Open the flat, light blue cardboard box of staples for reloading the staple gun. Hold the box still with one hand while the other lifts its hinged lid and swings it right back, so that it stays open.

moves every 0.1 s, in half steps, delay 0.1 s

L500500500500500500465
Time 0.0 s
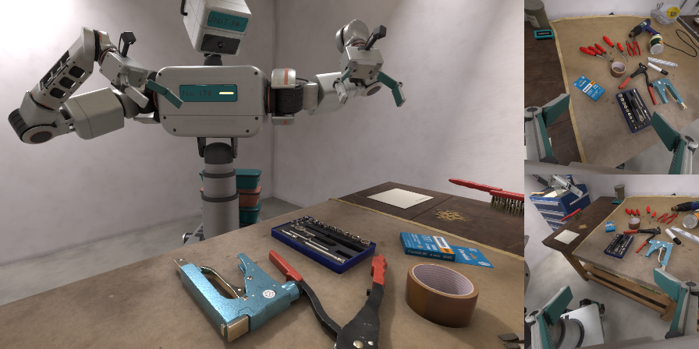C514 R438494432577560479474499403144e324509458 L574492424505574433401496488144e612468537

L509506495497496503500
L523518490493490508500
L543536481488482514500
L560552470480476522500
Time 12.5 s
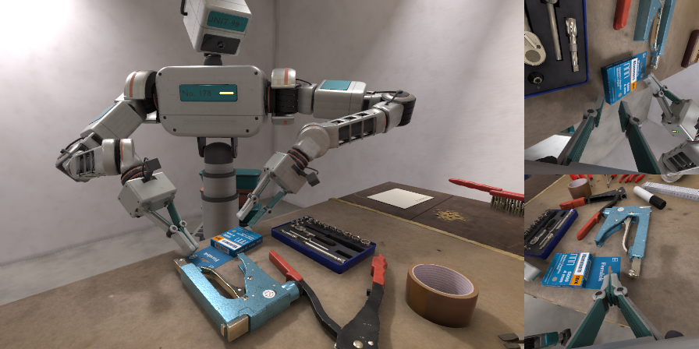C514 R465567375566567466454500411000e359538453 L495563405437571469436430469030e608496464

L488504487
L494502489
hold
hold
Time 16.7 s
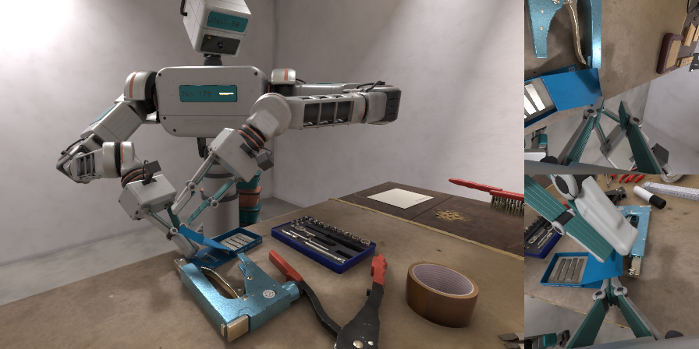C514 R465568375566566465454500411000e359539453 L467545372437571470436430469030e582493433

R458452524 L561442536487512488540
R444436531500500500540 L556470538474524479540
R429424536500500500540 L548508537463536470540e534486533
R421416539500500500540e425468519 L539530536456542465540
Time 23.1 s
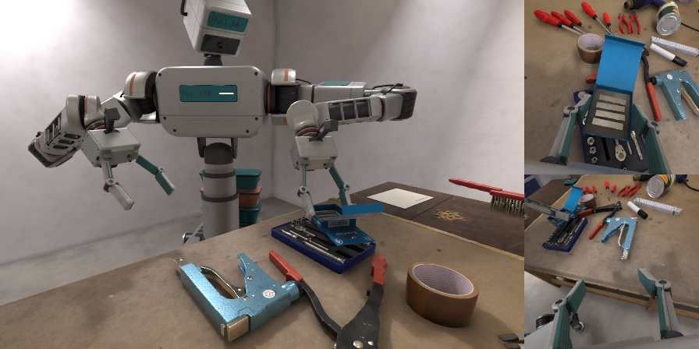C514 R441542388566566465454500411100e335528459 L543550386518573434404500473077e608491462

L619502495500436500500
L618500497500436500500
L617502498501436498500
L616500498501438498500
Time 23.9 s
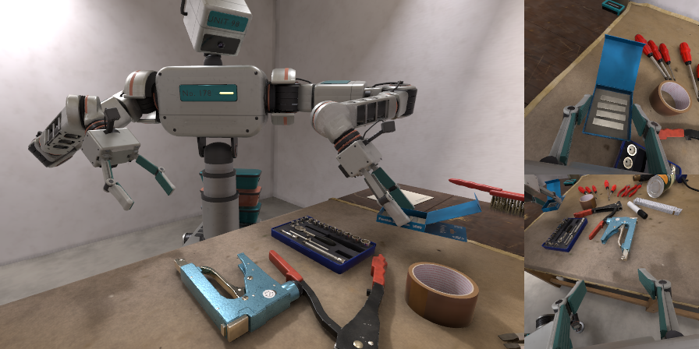C514 R441542388566566465454500411100e335528459 L583550385558573464447500415077e608489463

L572550499500460500500
L541570500498478499500
L517572501e492516488
L506562500
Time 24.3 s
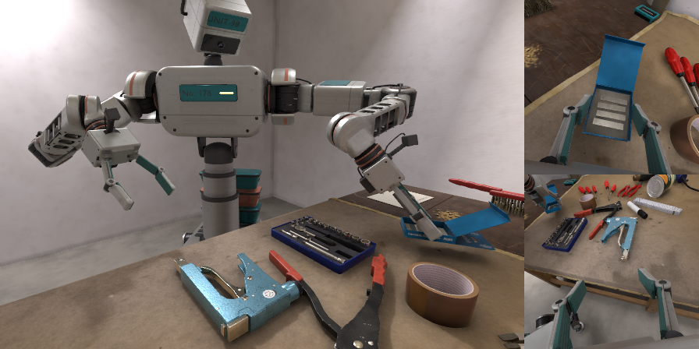C514 R441542388566566465454500411100e335528459 L594559385564573478468500405077e607491461

L500546500500500500500
L500534500
L500520500
L500510500
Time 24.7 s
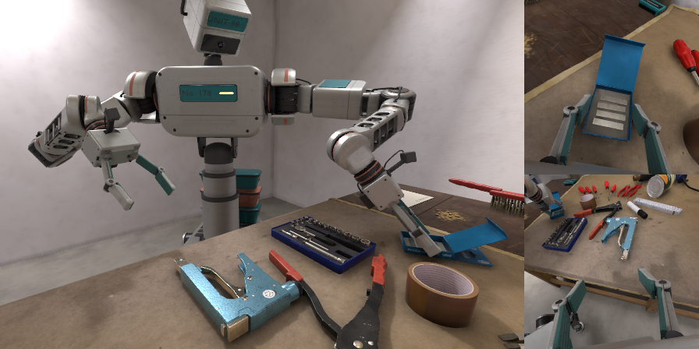C514 R441542388566566465454500411100e335528459 L595567385565573478468500405077e606493459

hold
hold
L499502502500500500518
hold
hold
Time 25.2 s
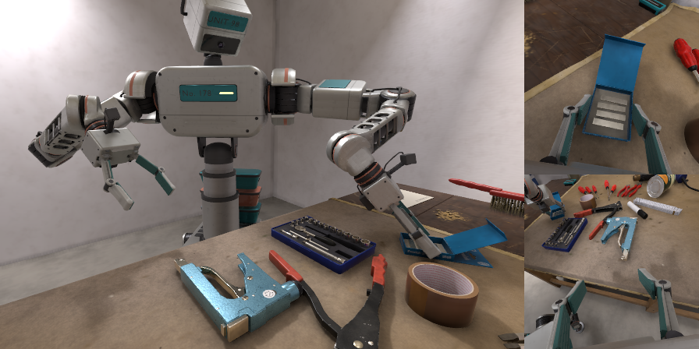C514 R441542388566566465454500411100e335528459 L595567385565573478468500405078e606494459

hold
L500496500
L495484502
L488464504500500500519
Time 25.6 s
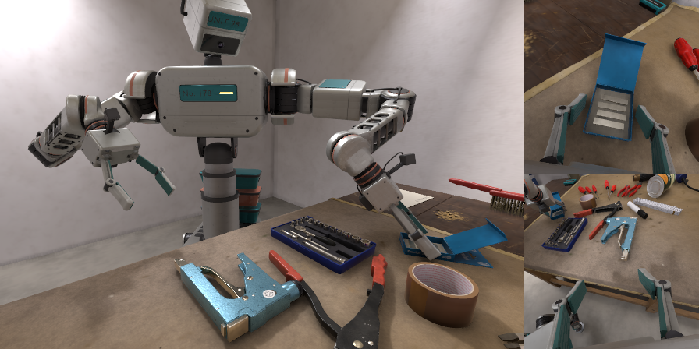C514 R441542388566566465454500411100e335528459 L595567385565573478468500405095e606494459

L475442507
L466424510
L453410515
L446400517
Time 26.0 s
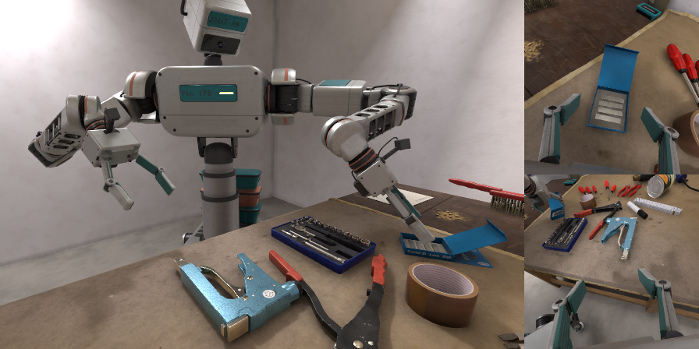C514 R441542388566566465454500411100e335528459 L590557386565573478468500405114e606491459

L445404518
L450414516
L461434512
L471450508
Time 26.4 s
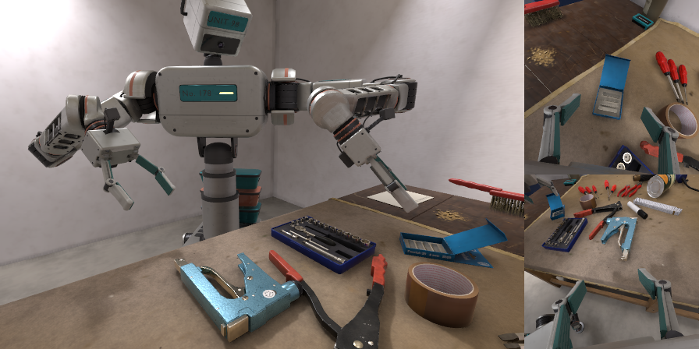C514 R441542388566566465454500411100e335528459 L581542389564573478468499405114e605486457

L483472504
L492486503
hold
hold
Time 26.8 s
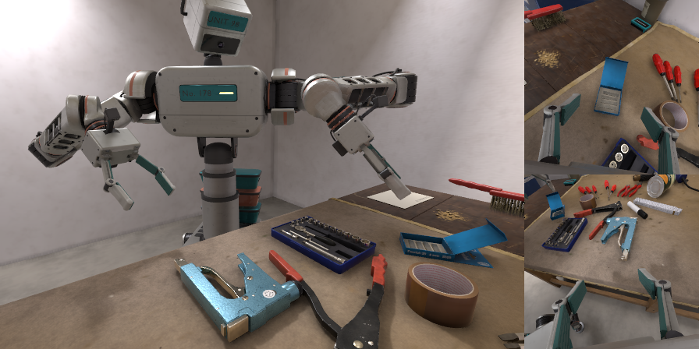C514 R441542388566566465454500411100e335528459 L578537390565573478468500405114e603482455

hold
hold
hold
hold
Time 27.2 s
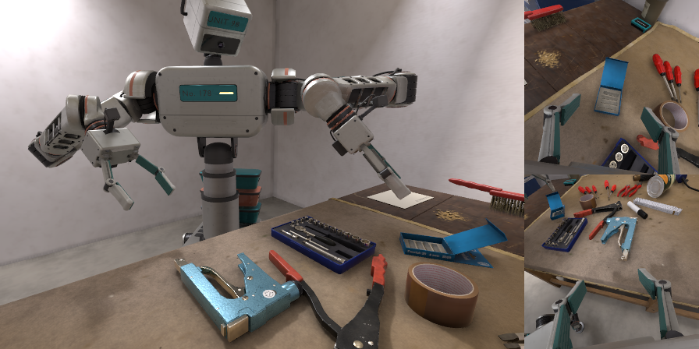C514 R441542388566566465454500411100e335528459 L578536390565573478468500405114e603482455

hold
hold
hold
